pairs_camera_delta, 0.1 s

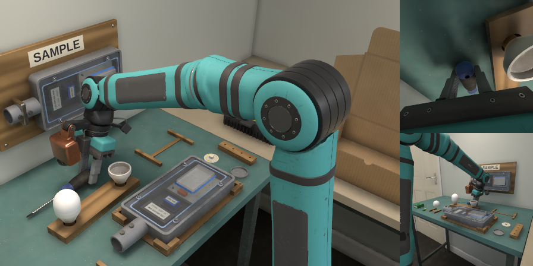R -289 109 1123, -24 92 32, 77 38 -51, 32. Camera 751, 5 -83 -55

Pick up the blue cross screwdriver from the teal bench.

position x=+4 y=-41 z=-25 rotation rx=+10.5 ry=+5.3 rz=-7.0 grip=-10
